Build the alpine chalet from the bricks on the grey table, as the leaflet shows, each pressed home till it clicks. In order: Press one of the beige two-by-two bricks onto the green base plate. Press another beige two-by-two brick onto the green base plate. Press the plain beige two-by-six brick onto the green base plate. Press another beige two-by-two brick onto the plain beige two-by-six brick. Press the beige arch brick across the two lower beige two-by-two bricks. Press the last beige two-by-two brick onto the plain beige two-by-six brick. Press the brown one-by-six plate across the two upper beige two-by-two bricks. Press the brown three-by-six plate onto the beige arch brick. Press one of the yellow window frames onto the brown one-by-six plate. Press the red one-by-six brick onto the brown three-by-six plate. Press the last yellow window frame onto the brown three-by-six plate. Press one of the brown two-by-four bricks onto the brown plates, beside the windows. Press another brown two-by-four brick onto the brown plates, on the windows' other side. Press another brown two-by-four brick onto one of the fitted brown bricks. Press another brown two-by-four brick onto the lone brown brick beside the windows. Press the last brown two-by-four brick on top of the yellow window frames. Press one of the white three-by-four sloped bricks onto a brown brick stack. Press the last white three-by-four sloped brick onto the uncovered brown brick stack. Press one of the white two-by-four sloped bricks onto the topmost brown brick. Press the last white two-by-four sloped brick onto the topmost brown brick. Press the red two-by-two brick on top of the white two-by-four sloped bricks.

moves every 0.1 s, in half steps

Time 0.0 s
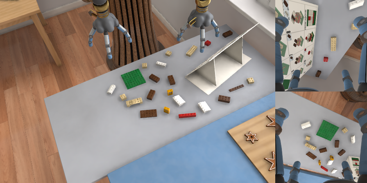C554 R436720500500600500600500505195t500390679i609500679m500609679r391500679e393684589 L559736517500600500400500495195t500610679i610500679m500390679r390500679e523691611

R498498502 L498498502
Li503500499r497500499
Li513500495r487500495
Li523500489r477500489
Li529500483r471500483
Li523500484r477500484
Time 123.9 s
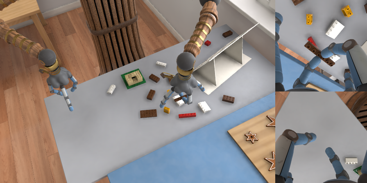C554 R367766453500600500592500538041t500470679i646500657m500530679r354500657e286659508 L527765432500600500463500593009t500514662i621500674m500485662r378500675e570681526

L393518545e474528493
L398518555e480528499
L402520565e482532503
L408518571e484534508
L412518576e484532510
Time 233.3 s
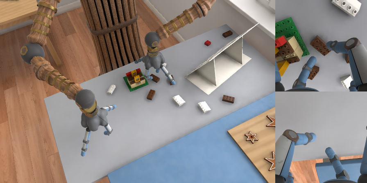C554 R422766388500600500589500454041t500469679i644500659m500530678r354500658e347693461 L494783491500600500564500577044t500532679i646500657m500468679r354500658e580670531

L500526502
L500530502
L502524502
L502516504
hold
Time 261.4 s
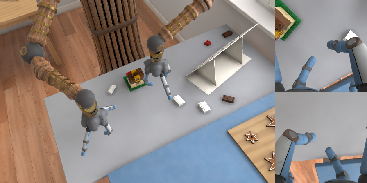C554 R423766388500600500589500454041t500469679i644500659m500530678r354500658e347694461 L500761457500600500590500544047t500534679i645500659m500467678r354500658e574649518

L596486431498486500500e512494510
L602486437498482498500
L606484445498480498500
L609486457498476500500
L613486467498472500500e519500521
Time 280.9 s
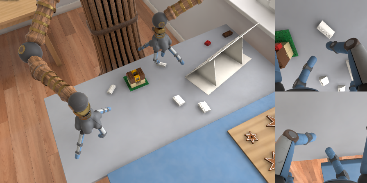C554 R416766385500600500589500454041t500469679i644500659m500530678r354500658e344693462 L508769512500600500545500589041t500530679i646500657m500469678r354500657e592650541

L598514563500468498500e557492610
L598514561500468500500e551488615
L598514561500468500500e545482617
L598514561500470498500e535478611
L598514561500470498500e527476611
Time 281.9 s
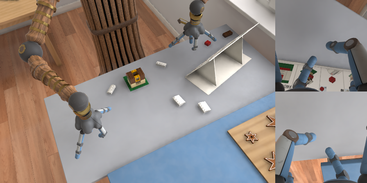C554 R416765385500600500589500454041t500469679i644500659m500530678r354500658e344692462 L561777545500600500487500599041t500530679i646500657m500469678r354500657e609639605

L598512559500468500500
L596512561500468500500e490472570
L596514561500468500500
L598512559500468498500
L594512559500470498500e478516585
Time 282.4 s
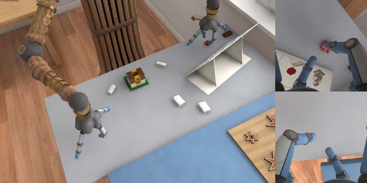C554 R416765385500600500589500454041t500469679i644500659m500530678r354500658e344693461 L588781561500600500458500591041t500530679i646500658m500469678r354500657e606632626

Re506492494 L590512557500472498500e469544603
L579510550500474500500e472538579
L563510542500478500500e485516538
L545510529500486498500
L528506517500492498500
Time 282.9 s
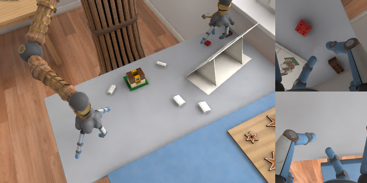C554 R416765385500600500589500454041t500469679i644500659m500530678r354500658e344693461 L606784572499600500441500581041t500530679i646500658m500469678r354500657e600638644

L514500508500494498500
L504500504
hold
hold
hold
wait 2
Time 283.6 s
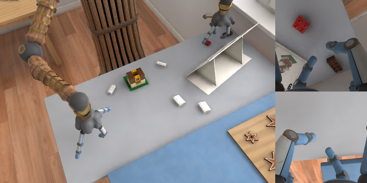C554 R416765385500600500589500454041t500469679i644500659m500530678r354500658e344693461 L607785573500600500439500580041t500530679i646500658m500469678r354500657e600639645

L496498500
L494498498
hold
hold
hold
L508506506t500503500m500497500
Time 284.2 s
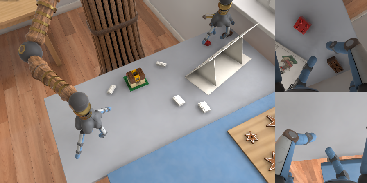C554 R416765385500600500589500454041t500469679i644500659m500530678r354500658e344693461 L607785572500600500439500580041t500530679i646500658m500469678r354500657e600639645

L516514510
L526520515
L533522519
L539516523
L539508525e502500494
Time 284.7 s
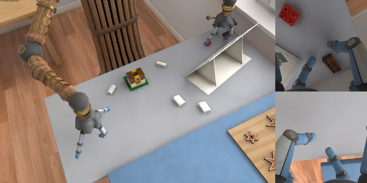C554 R416765385500600500589500454041t500469679i644500659m500530678r354500658e344693461 L615790576500600500439500580047t500533679i646500658m500467678r354500657e599642645

L537500521e502498494
L532498517
L516498510
hold
L498498502
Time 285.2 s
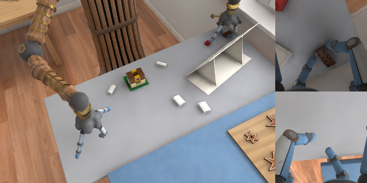C554 R416765385500600500589500454041t500469679i644500659m500530678r354500658e344692461 L622790580500600500440500580047t500533679i646500658m500467678r354500657e599642646

hold
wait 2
Lt500495500m500504500
hold
Lt500495500m500504500
Lt500495500m500504500
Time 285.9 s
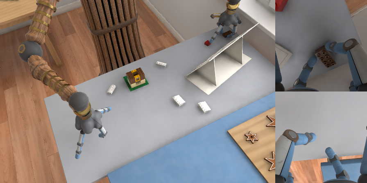C554 R416765385500600500589500454041t500469679i644500659m500530678r354500658e344692461 L622790580500600500439500580038t500528679i646500658m500470679r354500657e599642646

Lt500495500m500504500
Lt500495500m500504500
Lt500495500m500504500
Lt500495500m500505500
Lt500498498i499500501m500504498r502500502
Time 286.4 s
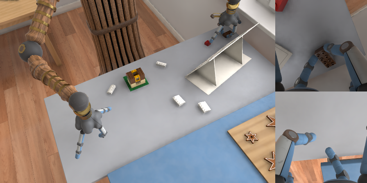C554 R416765385500600500589500454041t500469679i644500659m500530678r354500658e344692461 L622790580500600500439500580029t500522680i646500658m500474680r354500657e599642646

Lt500498497i496500503m500504497r506500505
L494498498i494500505m500504497r507500506
L484496494i495500504r508500506
L470494483t500497499i493500506r507500506
L457496471i493500505r507500505
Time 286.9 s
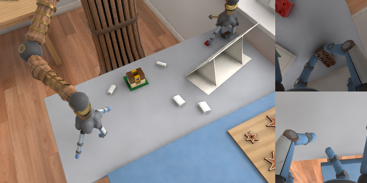C554 R416765385500600500589500454041t500469679i644500659m500530678r354500658e344692461 L617790577500600500439500580029t500523678i638500664m500475678r364500665e599642645

L449498465i496500503e511506474
L445498462r502500501
L447498462500502500500i498500501r501500500
L449498467
L459498473
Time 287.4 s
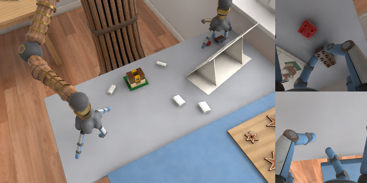C554 R416765385500600500589500454041t500469679i644500659m500530678r354500658e344692461 L604790567500600500440500580029t500523678i633500668m500474678r368500668e601644641

L473500481i499500501
L486500490
L492500496
hold
L498498502
hold
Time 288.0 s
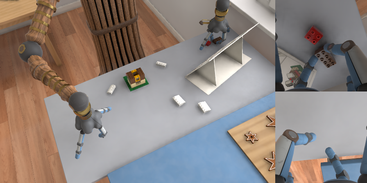C554 R416765385500600500589500454041t500469679i644500659m500530678r354500658e344692461 L601790565500600500440500580029t500523678i632500669m500474678r368500668e601646639

hold
Lt500498499m500503499
Lt500499500m500501500
Lt500501500m500499500
Lt500501500m500499500
Lt500502500m500498500
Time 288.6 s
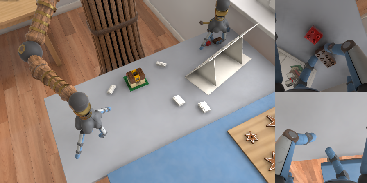C554 R416765385500600500589500454041t500469679i644500659m500530678r354500658e344692461 L601790565500600500440500580031t500524679i632500669m500473679r368500668e601646640

Lt500503500m500497500
Lt500507500i502500498m500495500r497500498
Li508500494m500496500r492500495
Li511500492r490500493
Lt500502500i510500492r491500493
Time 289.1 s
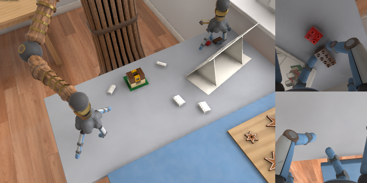C554 R416765385500600500589500454041t500469679i644500659m500530678r354500658e344692461 L601790565500600500440500580043t500531679i641500662m500468679r360500663e601646640

Li506500495r494500495
Lr496500496
L500498502i505500496r497500498
L506498504500504500500
L514498508500510500500i502500498
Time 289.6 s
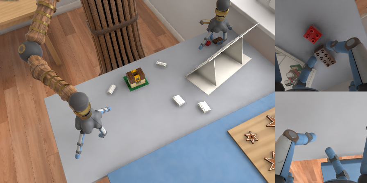C554 R416765385500600500589500454041t500469679i644500659m500530678r354500658e344692461 L602790566500600500442500581044t500532679i646500658m500468679r354500657e601646640

L520498511500516500500
L522498513500516500500e506484486
L518498511500512500500
L510498506500510500500
hold
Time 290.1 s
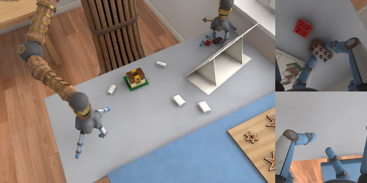C554 R416765385500600500589500454041t500469679i644500659m500530678r354500658e344692461 L607790568500600500452500588044t500532679i645500658m500468679r355500658e602642638

hold
hold
Lt500495500m500505500r499500499
hold
Lt500495500m500505500
Lt500495500m500505500
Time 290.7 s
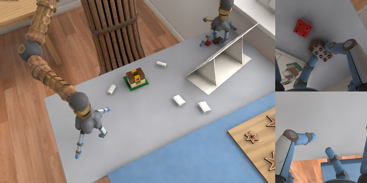C554 R416765385500600500589500454041t500469679i644500659m500530678r354500658e344692461 L607790568500600500452500588034t500527679i645500658m500473679r355500659e602642638

Lt500495500m500505500
Lt500495500m500505500
Lt500499499m500501499
Lt500493496i497500502m500511494r501500500
Lt500486492i493500506m500521488r504500503
Lt500482490i492500506m500527484r507500506
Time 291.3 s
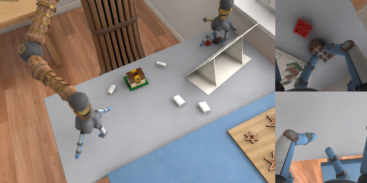C554 R416765385500600500589500454041t500469679i644500659m500530678r354500658e344692461 L607790568500600500452500588026t500523678i642500660m500477678r360500663e602642638

L498492500t500482490i492500506r507500505
L496480500i492500506r505500504
L488466496500504500500i492500505r505500503
L472456487500510500500i492500505r506500504
L447458472500516500500i492500505e509474478
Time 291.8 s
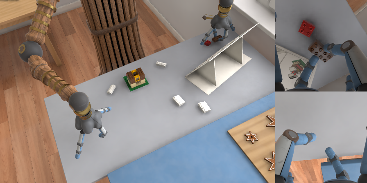C554 R416765385500600500589500454041t500469679i644500659m500530678r354500658e344692461 L605784566500600500455500589025t500522678i630500669m500477678r370500670e602637638

L421468458500524500500i492500505r506500504e513490464
L403480447500530500500i491500505e509528472
L400484443500534500500i492500504e509542466
L398484443500534500500
L400484443500534500500i496500502r499500499
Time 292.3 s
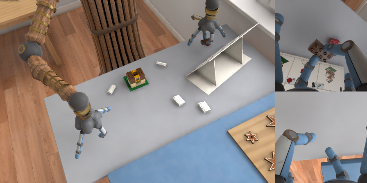C554 R416765385500600500589500454041t500469679i644500659m500530678r354500658e344692461 L580778552500600500482500598025t500522678i618500676m500477678r375500674e605641629

L398486445500532500500
L398484443500532502500r500500499e515522406
L398484443500534502500r503500501e511524396
L400486443500534500500r504500502e507526390
L398486445500532500500r506500503e503526388
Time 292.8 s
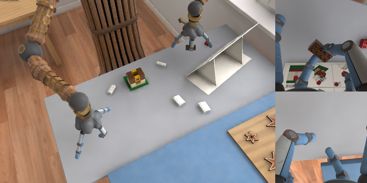C554 R416766385500600500589500454041t500469679i644500659m500530678r354500658e344692461 L553774536500600500513500599025t500522678i616500677m500477678r377500674e608648605

L400484445500532502500e493524380
L400484445500534502500
L398484443500534500500r503500501
L398484445500534500500
L400484445500534502500e460518371
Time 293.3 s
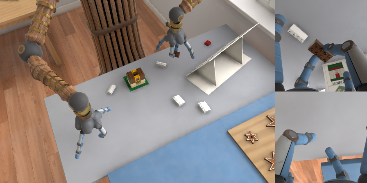C554 R416766385500600500589500454041t500469679i644500659m500530678r354500658e344692461 L525770521500600500544500590025t500522678i616500677m500477678r384500677e604655572

L402484445498532502500e452514375
L400484443498532500500
L400486445500534500500
L400486445500534502500
L402484445498532502500e427500394
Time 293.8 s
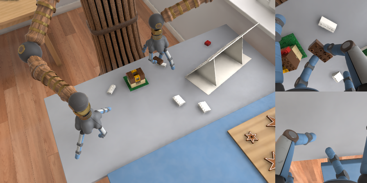C554 R416766385500600500589500454041t500469679i644500659m500530678r354500658e344692461 L498766505500600501570499572025t500522678i616500677m500477678r384500677e589659539

L400484445498532502500
L401486447498532500500
L407490449498532500500
L419494456498528502500e428498434
L435498464500522502500e437498448
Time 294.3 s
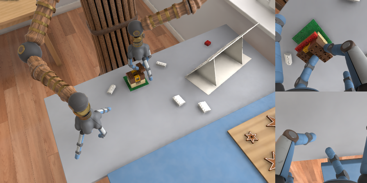C554 R416766385500600500589500454041t500469679i644500659m500530678r354500658e344692461 L472763490500600500588500548025t500522678i616500677m500477678r384500677e567658514

L455502475498516502500
L474508487498510502500
L490510496
hold
hold
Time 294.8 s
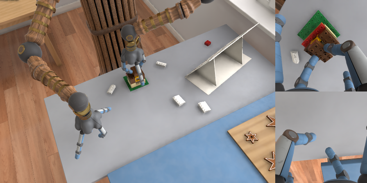C554 R416766385500600500589500454041t500469679i644500659m500530678r354500658e344692461 L465765486500600500591500541025t500522678i616500677m500477678r384500677e560660510

hold
hold
L502498504
L504498506
hold
hold
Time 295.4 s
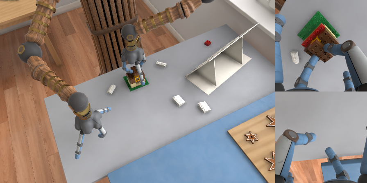C554 R416766385500600500589500454041t500469679i644500659m500530678r354500658e344692461 L465765486499600500591501541025t500522678i616500677m500477678r384500677e561660510

L502500502500500498500
hold
L500500502
L500506500
L502512500
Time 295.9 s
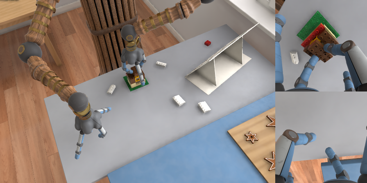C554 R416766385500600500589500454041t500469679i644500659m500530678r354500658e344692461 L465766486500600500591500541025t500522678i616500677m500477678r384500677e560660510

L502512500502500498500
L500508502
L500510502500500500500m500525486
L500514504
L500516504
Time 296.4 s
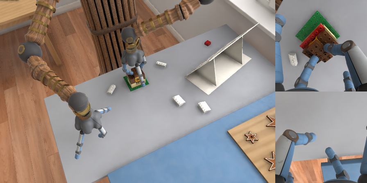C554 R416766385500600500589500454041t500469679i644500659m500530678r354500658e344692461 L466768486501600501591499541025t500522678i616500677m500478678r384500677e559661509

L500516502
L500516502
hold
L500510502
L500506504
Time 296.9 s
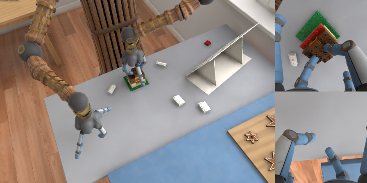C554 R416766385500600500589500454041t500469679i644500659m500530678r354500658e344692461 L466768486501600501591498540025t500522678i616500677m500478677r384500677e559662509

L500502504
L500500502
L500500502m500526485
hold
L500500504
hold
Lt500487493m500520489
Lt500495498m500507497
Lt500501500m500499500
Lt500501500m500499500
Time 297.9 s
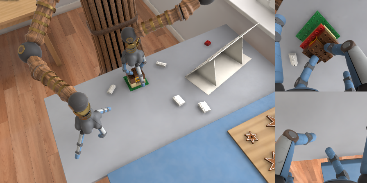C554 R416766385500600500589500454041t500469679i644500659m500530678r354500658e344692461 L466768486501600501591499541028t500524679i616500677m500476678r384500677e559662510

Lt500502500m500498500
Lt500502500m500498500
Lt500504500i506500497m500496500r495500497
Lt500504500i517500491m500495500r484500491
Lt500504500i522500486r480500488
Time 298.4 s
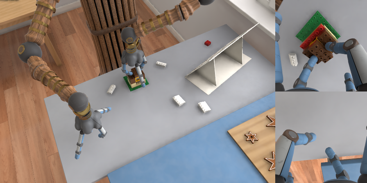C554 R416766385500600500589500454041t500469679i644500659m500530678r354500658e344692461 L465768486501600501591499541038t500529679i627500672m500471678r374500672e559662510

Li518500489r481500488
L502498502i514500490r485500490
Li509500493
Lr494500495
L500498502i503500497
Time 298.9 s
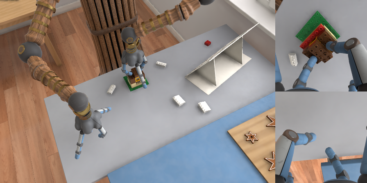C554 R416766385500600500589500454041t500469679i644500659m500530678r354500658e344692461 L466768486501600501591499541041t500530679i645500659m500470678r355500659e560662510

L500496502
hold
L500494504
L502488504
L502482502e502488498
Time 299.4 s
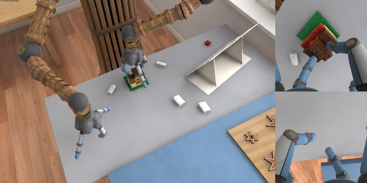C554 R416766385500600500589500454041t500469679i644500659m500530678r354500658e344692461 L466766486501600501591499541041t500530679i646500657m500470678r354500658e560661510

L502480502e500484496
L500482502
L500488502
hold
hold
hold
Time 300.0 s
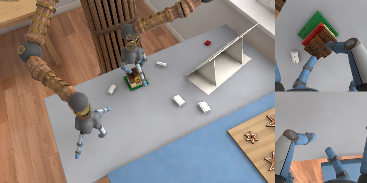C554 R416766385500600500589500454041t500469679i644500659m500530678r354500658e344692461 L466763486501600501591499541041t500530679i646500657m500470678r354500658e560658509

L510496498500506500500t500506500m500493500
L520492491500514500500t500512500m500488500
L539488477500526500500t500516500m500483500
L557488466500536500500m500487501
L575496452500548502500e537460521
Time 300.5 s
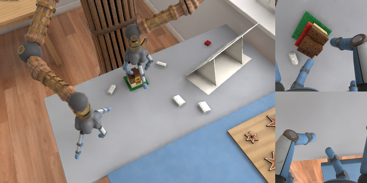C554 R416766385500600500589500454041t500469679i644500659m500530678r354500658e344692461 L473761481501600501597499523072t500546679i646500657m500455678r354500658e565653511

L586508446500556502500e533464521
L590522443498556500500e529478521
L586532444498556500500
L584538446500556500500
L586538446500556500500
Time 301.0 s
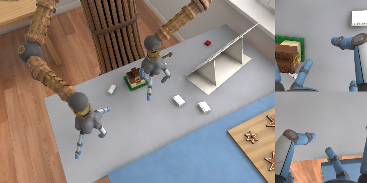C554 R416766385500600500589500454041t500469679i644500659m500530678r354500658e344692461 L496768465500600501595500470076t500548679i646500657m500452679r354500658e572648517

L586538446498556500500e510508510
L584536446498556500500e504512506
L581534450498552500500e502516504
L573532454498548500500e500522504
L561528462498540500500e498522504
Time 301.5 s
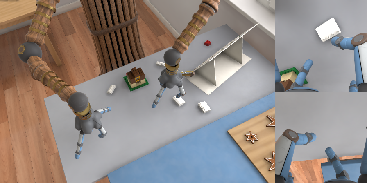C554 R416766385500600500589500454041t500469679i644500659m500530678r354500658e344693461 L518779450500600501568501427076t500548679i646500657m500452679r354500658e574652519

L547522473498530500500e496520502
L530516485498520500500e494516498
L516510490498512498500
L508504496
hold
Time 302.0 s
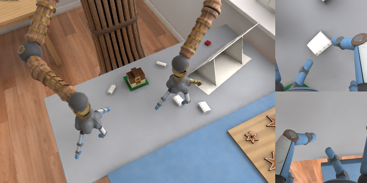C554 R416766385500600500589500454041t500469679i644500659m500530678r354500658e344692462 L526783445500600501554500416076t500548679i646500657m500452679r354500658e573655519

hold
hold
L500506504
L500514502
L502524502
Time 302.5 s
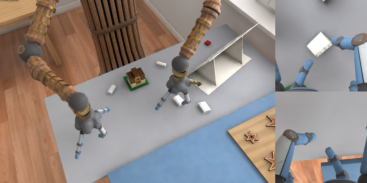C554 R416766385500600500589500454041t500469679i644500659m500530678r354500658e344692462 L526785445500600500555500416076t500548679i646500657m500452679r354500658e573656519

L502530502
L500526504
L500516502
hold
hold
